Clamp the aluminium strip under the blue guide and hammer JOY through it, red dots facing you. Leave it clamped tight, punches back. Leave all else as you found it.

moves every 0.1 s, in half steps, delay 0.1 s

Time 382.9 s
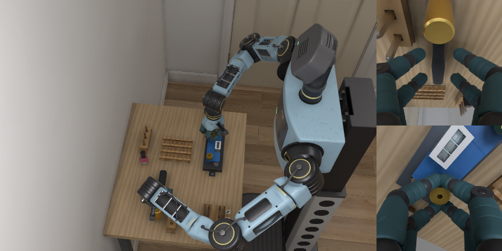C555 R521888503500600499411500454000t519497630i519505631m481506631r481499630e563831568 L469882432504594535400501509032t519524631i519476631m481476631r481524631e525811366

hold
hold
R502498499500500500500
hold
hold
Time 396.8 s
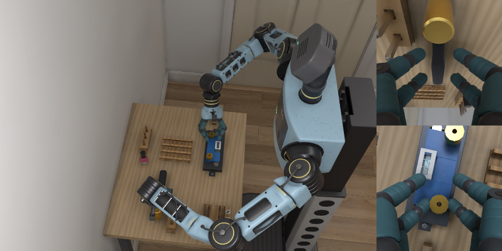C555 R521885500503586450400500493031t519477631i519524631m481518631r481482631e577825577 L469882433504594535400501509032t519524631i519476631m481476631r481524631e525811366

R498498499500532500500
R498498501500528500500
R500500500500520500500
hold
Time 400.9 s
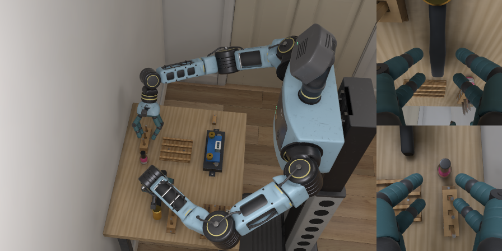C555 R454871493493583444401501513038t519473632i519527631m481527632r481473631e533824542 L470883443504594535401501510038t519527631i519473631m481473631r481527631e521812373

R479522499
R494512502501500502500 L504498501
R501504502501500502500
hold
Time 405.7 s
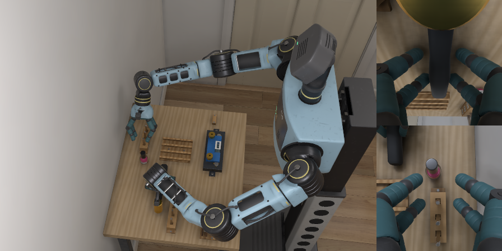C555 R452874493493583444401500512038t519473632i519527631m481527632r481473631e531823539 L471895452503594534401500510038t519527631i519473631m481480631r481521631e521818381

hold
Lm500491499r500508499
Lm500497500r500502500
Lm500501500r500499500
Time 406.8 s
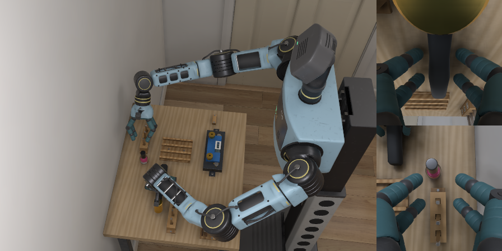C555 R452874493493583444401500512038t519473632i519527631m481527632r481473631e531823539 L471895450503594534401500510038t519527631i519473631m481472630r481528630e521818379

L500498471
L499498473
L500498484
hold
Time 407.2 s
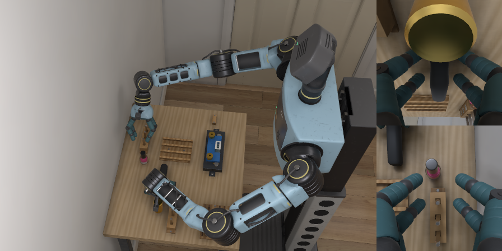C555 R452874493493583444401500512038t519473632i519527631m481527632r481473631e531823539 L471895446503594534401500510038t519527631i519473631m481472630r481528630e522818377

hold
hold
Lt500495500i500505500m500504501r500496501
hold
Lt500494500i500505500m500504501r500496501
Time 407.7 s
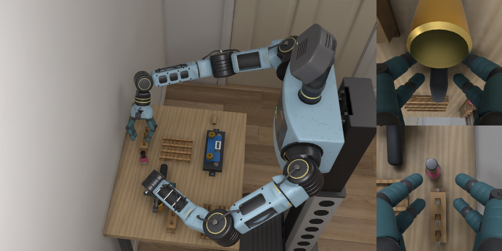C555 R452874493493583444401500512038t519473632i519527631m481527632r481473631e531823539 L471895445503594534401500510034t519525631i519475631m481474631r481526631e522818377

Lt500494500i500505500m500505500r500495500
Lt500494500i500505500m500506500r500494500
Lt500494500i500505500m500506500r500494500
Lt500494500i500505500m500506500r500495500
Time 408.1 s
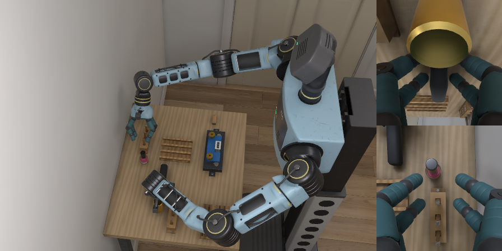C555 R452874493493583444401500512038t519473632i519527631m481527632r481473631e531823539 L471895445503594534401500510020t519517631i519481631m481480631r481520631e522818377

Lt500494500i500505500m500501500r500499500
Lt500494500i500505500
Lt500494500i500505500
Lt500500499i500505500m500501499
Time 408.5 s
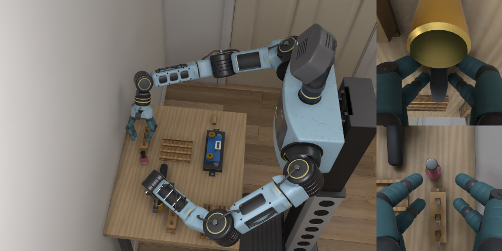C555 R452874493493583444401500512038t519473632i519527631m481527632r481473631e531823539 L471895445503594534401500510009t519511632i519486631m481480632r481519632e522818377

L504500499t500494497i500508497m500511496r500490497
Lt500484492i500523488m500527489r500475489
Lt500475485i500534477m500538478r500462478
Lt500479488i500529482m500533482r500468482
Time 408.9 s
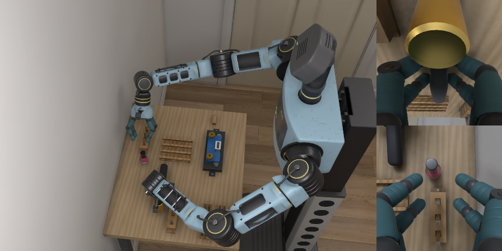C555 R452874493493583444401500512038t519473632i519527631m481527632r481473631e531823539 L471895445503594534401500510003t519508630i519489631m481482631r481517631e522818377

Lt499483491i500526484m500531484r500470484
hold
hold
Rt500506500i500495500m500494500r500505500 L502486499
L502476499
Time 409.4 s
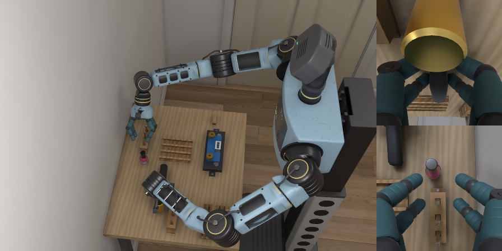C555 R452874493493583444401500512038t519473632i519527631m481527632r481473631e531823539 L471895445503594535401500510001t519507630i519490630m481482631r481517631e522818376

Rt500506500i500495500m500494500r500505500 L502458499t500482490i500527483m500533482r500469483e492478494
Rt500502500m500498500r500502500 L504448501t500483491i500526484m500531483r500470484
Rt500507498i500491498m500490497r500509498 L516432504t500482491i500527483m500533482r500469483
Rt500502500i500497500m500498500r500503500 L527424507t500480489i500531480m500536479r500465480
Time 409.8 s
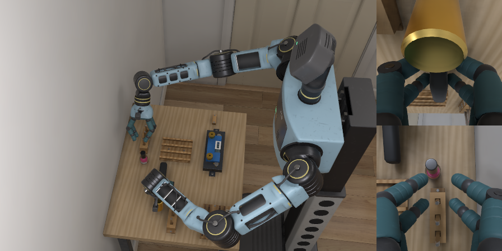C555 R451874493493583444401500512026t519480631i519522631m481521632r481478631e531822539 L471889445503594535401500510001t519507630i519490630m481482631r481517631e522814374

L547414514t500478486i500534476m500539475r500462476
L565412518t500477485i500535474m500541473r500461474
L579422522t500477486i500534475
Rm500501500 L579442522t499481489i500530478r500460473
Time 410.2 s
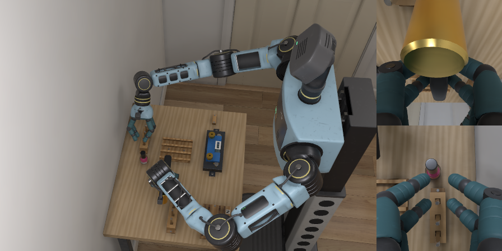C555 R451874493493583444401500512021t519481631i519519631m481518631r481481631e531822539 L478876447503594535400499510000t519504628i519494628m481483631r481517631e523809367

L561474517t499480487i500530477m500540474r500461474
L538498510e499496498
L518508505
Li500531477
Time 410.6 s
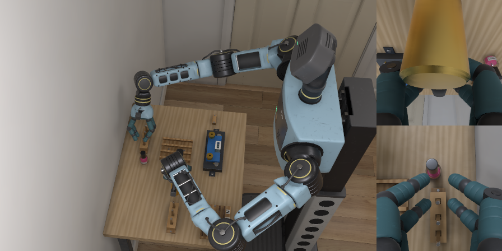C555 R452874493493583444401500512021t519481631i519519631m481519631r481481631e531823539 L487872450503594535400499510000t519504628i519494628m481482631r481517631e524808365

hold
hold
L504496499
hold
hold
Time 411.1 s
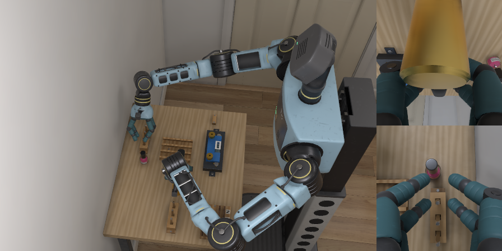C555 R452874493493583444401500512021t519481631i519519631m481519631r481481631e531823539 L488872450503594535401500510000t519504628i519494628m481482631r481517631e524808365

R506504500
R508510500
R508522500
R508528500
R506528500
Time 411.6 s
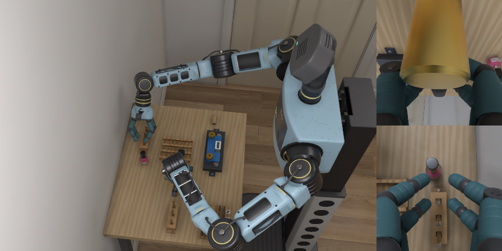C555 R452877493493583444401500512021t519481631i519519631m481519631r481481631e531824538 L488872450503594535401500510000t519504628i519494628m481482631r481517631e524808365

R506522500
R504514501
hold
hold
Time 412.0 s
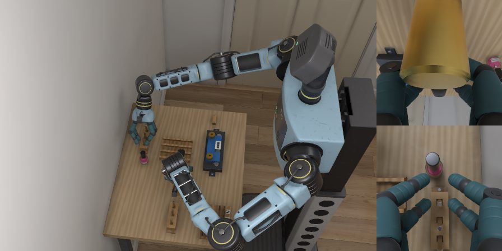C555 R452881493493583444401500512021t519481631i519519631m481519631r481481631e531824537 L488872450503594535401500510000t519504628i519494628m481482631r481517631e524808365

hold
Rm500492500r500508500
Rm500485495r500515495 Lt500479487i500531476m500540475r500461475
Rm500485494r500515494
Rm500485493r500515493
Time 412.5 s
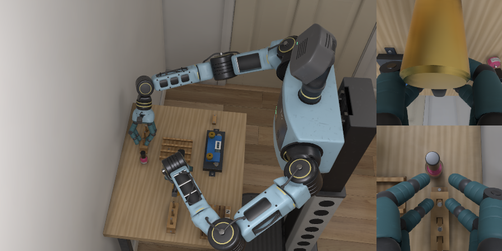C555 R452881493493583444401500512021t519481631i519519631m481510629r481491629e531824537 L488872450503594535401500510000t519504628i519494628m481482631r481517631e524808365

Rm500486493r500514493
Rm500486493r500514493
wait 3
R504486501
R504472501
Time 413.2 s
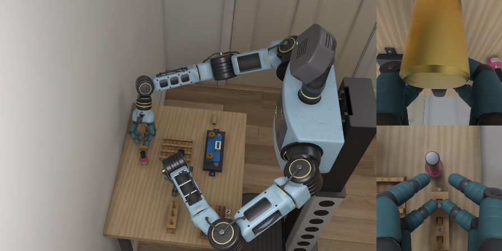C555 R452881493493583444401500512021t519481631i519519631m481509629r481491628e532824538 L488872450503594535401500510000t519504628i519494628m481482631r481517631e524808365

R508456500
R516448498
R546448494e525510547
R581456492e548524568
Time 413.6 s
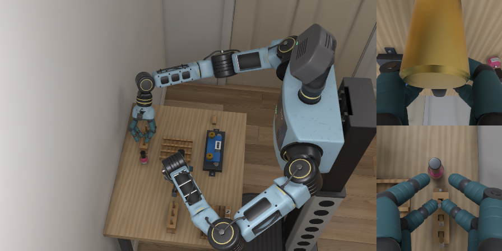C555 R454873493493583445401499512021t519481631i519519631m481509629r481491628e533825542 L488872450503594535401500510000t519504628i519494628m481482631r481517631e524808365

R613466490e568532581 Lt499479486i500532475r500461476
R631472487499498498500
R639478485
R641482484
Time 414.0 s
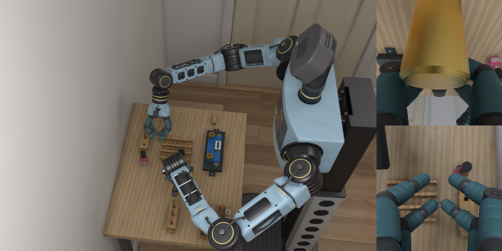C555 R473868491492583445401499512021t519481631i519519631m481509629r481491628e546830556 L488872450503594535401500510000t519504628i519494628m481482631r481517631e524808365

R641486484
R641488484
R641492484
R639494485 L502496499496500501500
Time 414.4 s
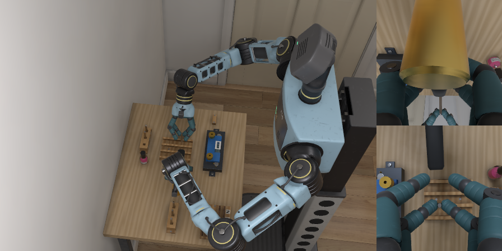C555 R499866488492583445401499512021t519481631i519519631m481509629r481491628e560831566 L488872450503594535401500510000t519504628i519494628m481482631r481517631e524808365

R633496485
R621498486 Lt500479486i500532474m500539476r500462476
R594502489
R564506491
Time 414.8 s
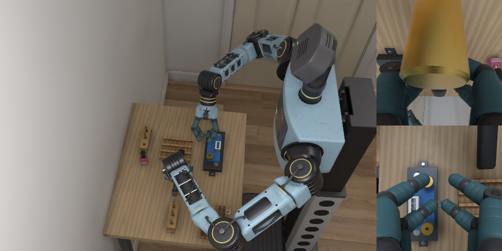C555 R516866486493583445401499512021t519481631i519519631m481509629r481491628e571829573 L488872450503594534401500510000t519504628i519494628m481482631r481517631e524808366

R536504494
hold
hold
hold
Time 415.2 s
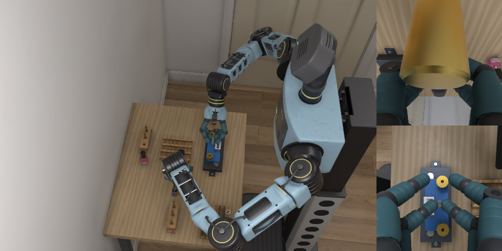C555 R520866485494583445401500512021t519481631i519519631m481509629r481491628e573828574 L488872450503594534401500510000t519504628i519494628m481482631r481517631e524808366

hold
R512502499
R524502496
R532504495
R532504495
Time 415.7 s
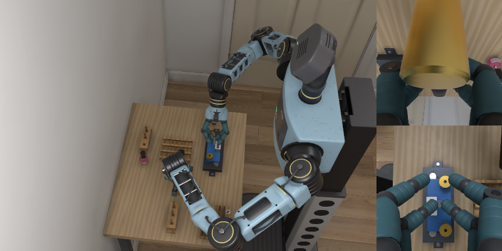C555 R523867485494583445401500512021t519481631i519519631m481509629r481491628e574828575 L488872450503594534401500510000t519504628i519494628m481482631r481517631e524808366

R524508498
R514512498
R506518498
R504524499
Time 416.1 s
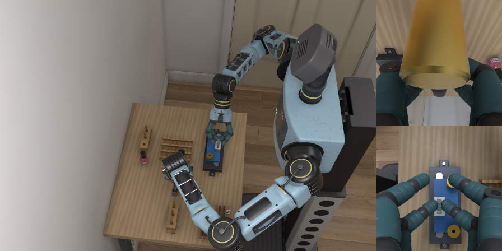C555 R526869485494583445401500512021t519481631i519519631m481509629r481491628e576828575 L488872450503594534401500510000t519504628i519494628m481482631r481517631e524808366

R504530499
R502536499
R502536499
R502532501
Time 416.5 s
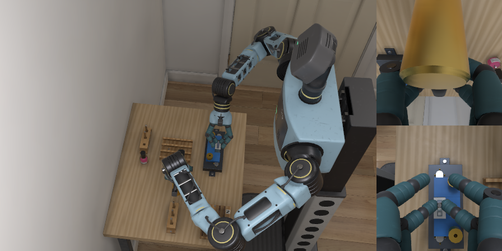C555 R526874484494583445401500512021t519481631i519519631m481509629r481491628e577829574 L488872450503594534401500510000t519504628i519494628m481482631r481517631e524808366

R504520501
Lt499478485i500533473m500539477r500462477
hold
R502502499
Lt500478485i500531477
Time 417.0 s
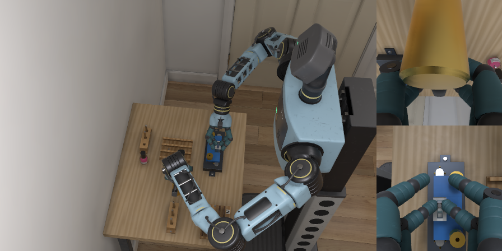C555 R526877484494583445401500512021t519481631i519519631m481509629r481491628e578830574 L488872450503594534401500510000t519504628i519494628m481482631r481517631e524808366

hold
Rm500493497r500507497
Rm500501500r500501500
Rt500498500i500502500m500502500r500498500
Rt500496500i500504500m500504500r500496500
Ri500502500
Rm500502500
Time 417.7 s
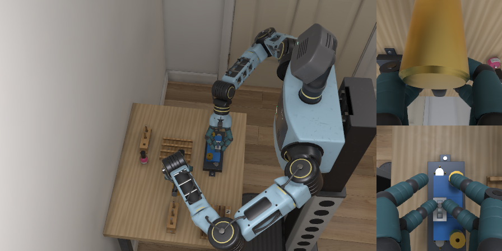C555 R526877484494583445401500512027t519478632i519521631m481513629r481488629e578830574 L488872450503594534401500510000t519504628i519494628m481482631r481517631e524808366

Rm500505501r500494501
Rt500501500m500506502r500493502
Rm500506502r500493502
hold
R502492499
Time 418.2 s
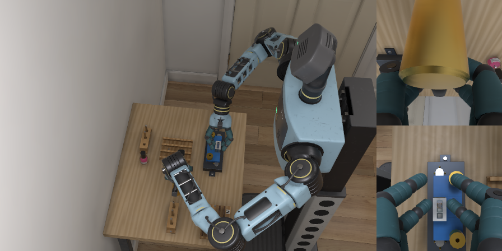C555 R526877484494583445401500512027t519479631i519521631m481519631r481480630e578830574 L488872450503594534401500510000t519504628i519494628m481482631r481517631e524808366

R502482499m500502500
R499470502
R489460507
R467458517
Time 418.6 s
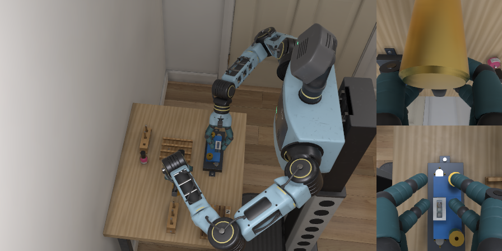C555 R525874485494583445401500512027t519479631i519521631m481521631r481480631e577829575 L488872450503594534401500510000t519504628i519494628m481482631r481517631e524808366

R438466529r500499500
R412480543 L504490501500500500500
R396490551 L505478503
R389498555 L512458513502500499500i500531476m500538478r500462478
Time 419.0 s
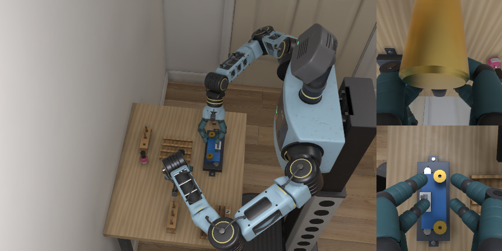C555 R512869491494583445401501512027t519479631i519521631m481521631r481479631e571828574 L488871450503594534401500510000t519504628i519494628m481482631r481517631e524808366

R387504558 L525434531504500499500
R392508554 L540418549508500498500
R402514550 L553408566510500497500
R422516540 L563410578510502497500
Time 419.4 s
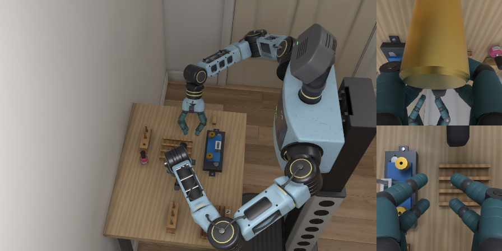C555 R496870499495583444401501511027t519479631i519521631m481521631r481479631e563829570 L492862456504593537400500510000t519504628i519494628m481482631r481517631e523805366

R444516530 L567412585510502497500t499478484i500531477r500462477
R467512517 L570416589508502498500e468480548
R486508508 L572418590510500497500e467478555
L573422592510502497500e467476561
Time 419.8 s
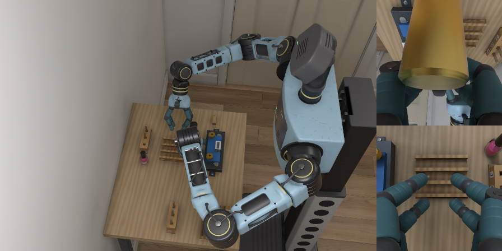C555 R486872504494583444401501511027t519479631i519521631m481521631r481479631e559830567 L502848470505590542401501511000t519503627i519494628m481482631r481517631e518802374

L573424594510502497500t500479487m500539477r500462476
L575428594510502497500t500481488m500539476
L576430595510500497500
L573436592512500497500
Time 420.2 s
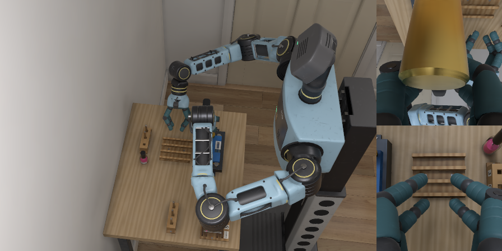C555 R486873504494583445401500512027t519479631i519521631m481521631r481479631e559830567 L514836486507588548401501511000t519504628i519494628m481482631r481517631e513799386

L570442589512500497500t499480488
L562454574510502497500
L546468556510502497500i500532475m500539477
L530482533t500479486i500531477
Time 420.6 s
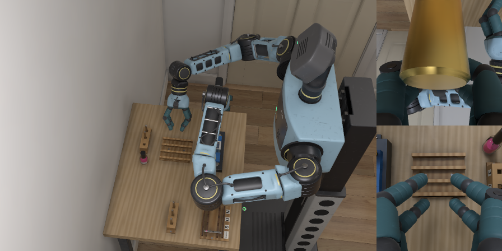C555 R486873504494583445401500512027t519479631i519521631m481521631r481479631e559830567 L525827501508585553401502512000t519504628i519494628m481482631r481517631e511797398

Lt500480488i500532475
hold
hold
Lt499480487
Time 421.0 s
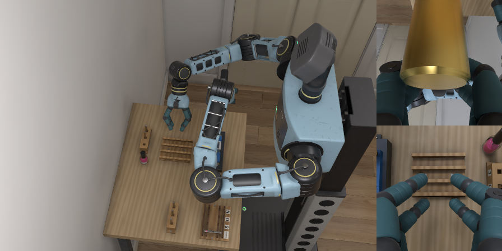C555 R486873504494583445401500512027t519479631i519521631m481521631r481479631e559830567 L528826504509583555401503512000t519504628i519494628m481482631r481517631e510797400

Li500532474
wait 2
L503498495
R501498496 L502498493
hold
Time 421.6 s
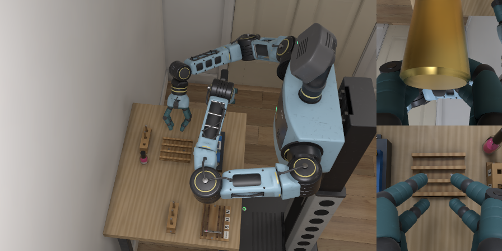C555 R486873504494583445401500512027t519479631i519521631m481521631r481479631e559830567 L528826504509583555401503512000t519504628i519494628m481482631r481517631e511797400

hold
hold
hold
L501592498
L501696498e520590482
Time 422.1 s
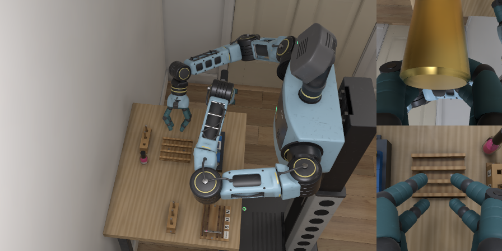C555 R486873504494583445401500512027t519479631i519521631m481521631r481479631e559830567 L528826504509583555401503512000t519504628i519494628m481482631r481517631e511798399

L501816498i500530477m500539476r500461475e541642485
L505850495e557650497
L509716489e539590498
L511530489m500540474e505510496
